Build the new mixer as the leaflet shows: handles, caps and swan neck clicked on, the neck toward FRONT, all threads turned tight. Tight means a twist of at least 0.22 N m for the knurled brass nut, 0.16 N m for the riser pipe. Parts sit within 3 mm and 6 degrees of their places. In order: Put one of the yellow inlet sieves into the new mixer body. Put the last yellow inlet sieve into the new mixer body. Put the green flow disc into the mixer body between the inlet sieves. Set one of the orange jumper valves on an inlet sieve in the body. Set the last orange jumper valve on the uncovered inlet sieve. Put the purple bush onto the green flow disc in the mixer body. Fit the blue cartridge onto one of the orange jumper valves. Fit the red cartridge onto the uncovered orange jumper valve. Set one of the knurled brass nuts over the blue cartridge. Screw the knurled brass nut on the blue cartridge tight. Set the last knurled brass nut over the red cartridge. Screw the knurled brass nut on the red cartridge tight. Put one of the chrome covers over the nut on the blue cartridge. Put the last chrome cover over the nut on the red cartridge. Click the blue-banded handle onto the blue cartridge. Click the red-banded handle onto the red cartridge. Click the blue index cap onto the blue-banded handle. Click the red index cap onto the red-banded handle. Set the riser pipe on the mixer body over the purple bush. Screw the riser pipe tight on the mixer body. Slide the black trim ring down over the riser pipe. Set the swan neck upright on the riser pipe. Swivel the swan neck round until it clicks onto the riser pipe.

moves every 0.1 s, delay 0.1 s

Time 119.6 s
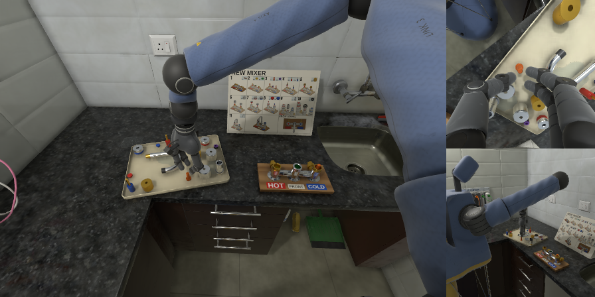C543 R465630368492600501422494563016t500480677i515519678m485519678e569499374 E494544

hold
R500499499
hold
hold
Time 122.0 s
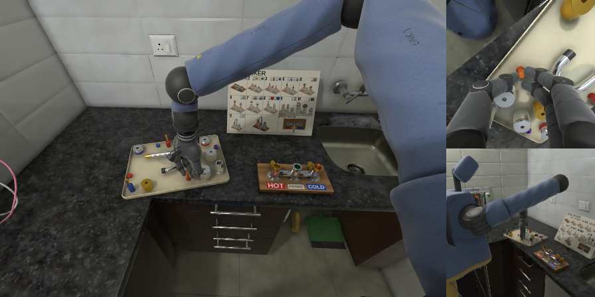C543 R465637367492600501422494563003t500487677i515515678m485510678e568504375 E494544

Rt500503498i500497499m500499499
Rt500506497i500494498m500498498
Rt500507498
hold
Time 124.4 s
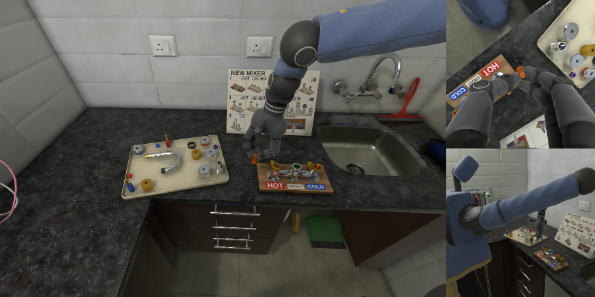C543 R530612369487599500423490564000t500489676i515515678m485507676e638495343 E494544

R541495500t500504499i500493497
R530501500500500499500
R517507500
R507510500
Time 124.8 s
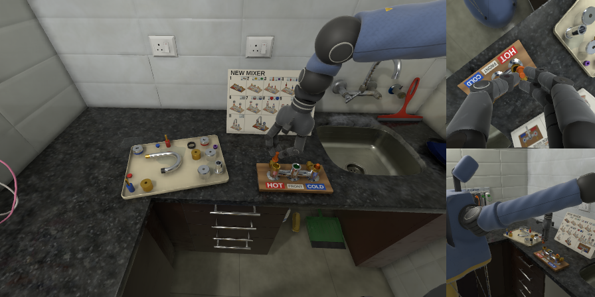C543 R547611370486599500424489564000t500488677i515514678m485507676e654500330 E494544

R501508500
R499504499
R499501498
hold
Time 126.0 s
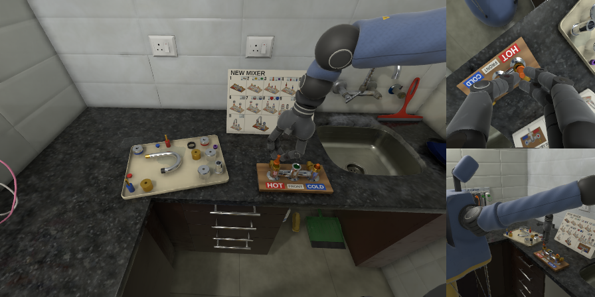C543 R548615370487599500423490564000t500488677i515514678m485507676e655502330 E494544

hold
hold
hold
hold
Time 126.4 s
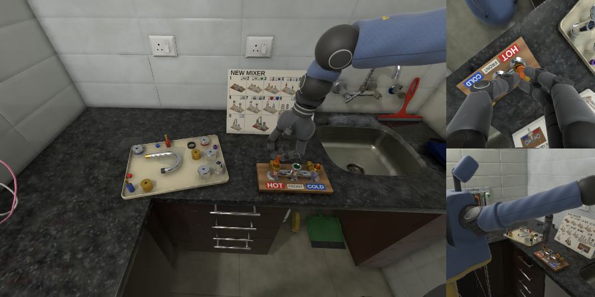C543 R548615370487599500423490564000t500488677i515514678m485507676e655502330 E494544

hold
R500501500
R502505501
R502507501500501500500e503504499
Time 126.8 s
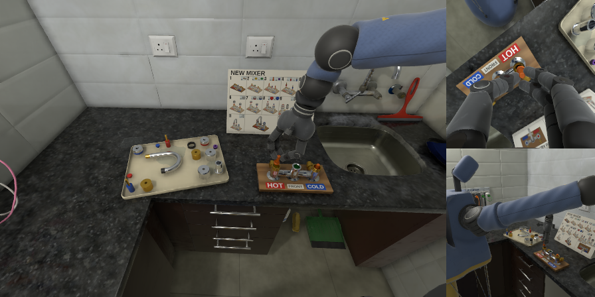C543 R548616370487599500423490563000t500488677i515514678m485507676e656503330 E494544

R500507500
R499505499
R499504498
R499503499
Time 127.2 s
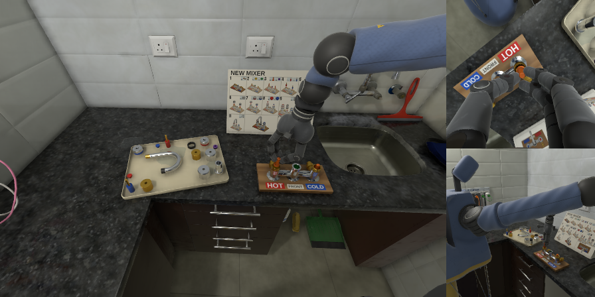C543 R549619370487599500424490564000t500488677i515514678m485507676e655504331 E494544

R499503499
hold
hold
R499499499
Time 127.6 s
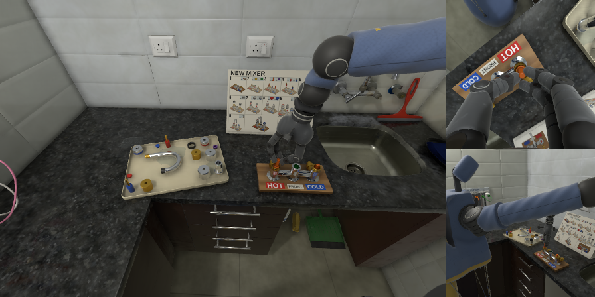C543 R549621370487599500424490564000t500488677i515514678m485507676e655505331 E494544

hold
hold
R499501499
R499504499
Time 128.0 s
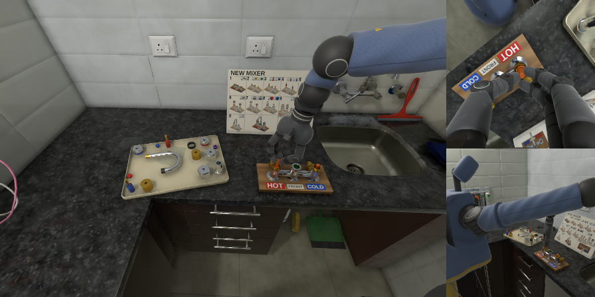C543 R549621370487599500424490564000t500488677i515514678m485507676e655505331 E494544

R499506499
R499505499t500503498i500495498
R499502499t500501500i500498500
Rt500499500i500501500m500501500
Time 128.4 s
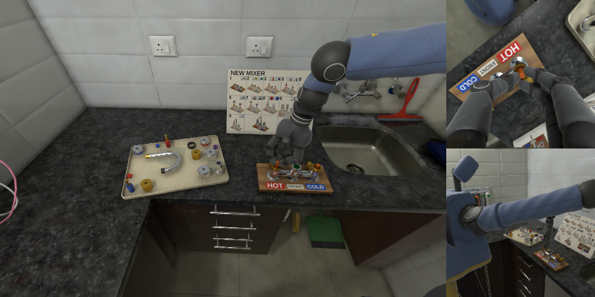C543 R548624370487599500424490564000t500488677i515514678m485507676e655506332 E494544

R499499498t500498500i500502500m500503500
Rt500497500i500503500m500504500
Rt500496500i500504500m500505501
Rt500493500i500506500m500508501
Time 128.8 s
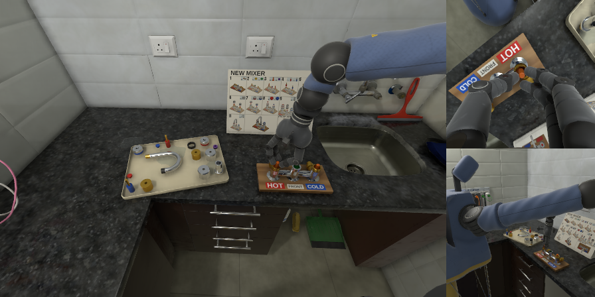C543 R548624370487599500424490564007t500485677i515518678m485511676e655507332 E494544

Ri500503500m500508501
Ri500501500
Ri500499500m500504501
R499498499
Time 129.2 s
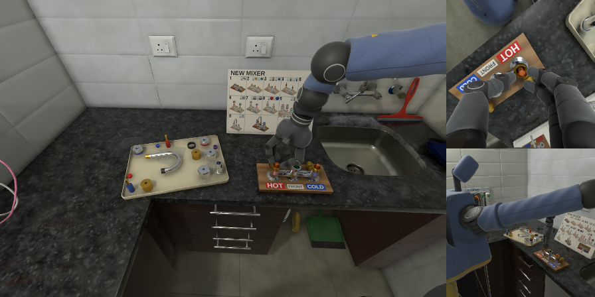C543 R548624370487599500424490564018t500479677i515520678m485518677e655507332 E494544

R499493499
R498488500500498500500
R492482503501494500500
R486479508501488500500t500505500i500496500m500496500e489486505
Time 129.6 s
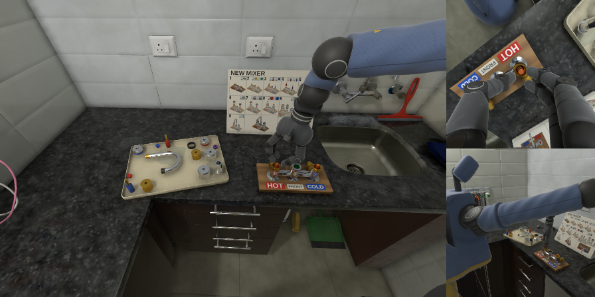C543 R548621370487599499423490562018t500479677i515520678m485519678e655506332 E494544

R476486515501478500500i500495500m500495500e479485516
R466496521502469500500t500505500i500495500e469488527
R458502527503462500500t500503499i500498499m500498499e457491536
R454504530503458500500t500506498i500496499m500496499e451491538
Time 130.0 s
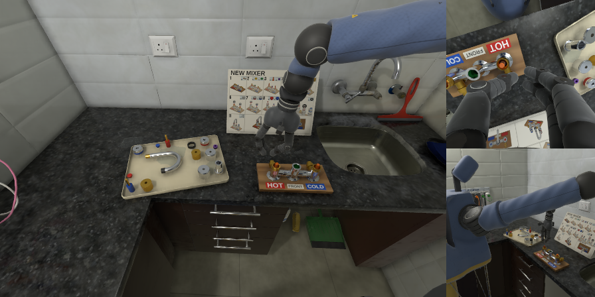C543 R534617380487599496403488522008t500484677i515515678m485514678e640498343 E494544

R452505531504455500500t500501500i500499500m500499500e446490537
R452505531504454500500t500499501m500500501e443490534
R451505530505455500500t500497501e440491531
R451505530505455499500e437490528
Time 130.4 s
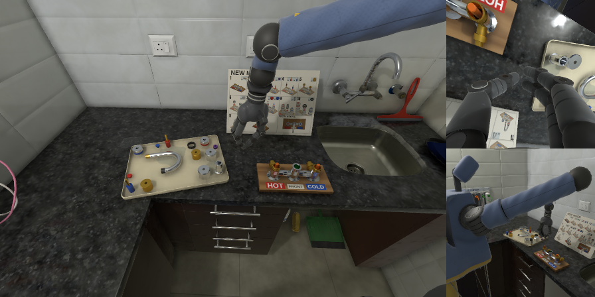C543 R516619392491599493408489464006t500486677i515514678m485514678e620494354 E494544

R452505530506455498500e434490524
R452505530506455498500e433491520
R456506528506458498500e438493516
R462508524505464498500e446497512
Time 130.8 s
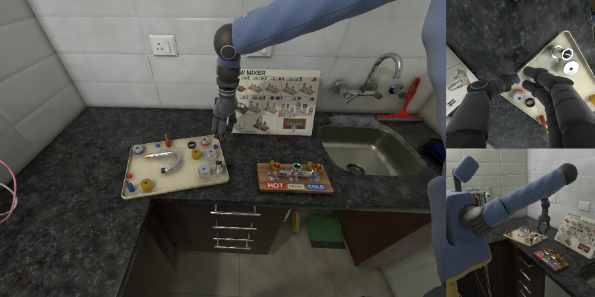C543 R496622405497600495450495413007t500484677i515514678m485514678e591488364 E494544

R473515517504474499500e460504510
R484521510503484499500e476512510
R492519504502492500500e491516509
R497514500e501519508
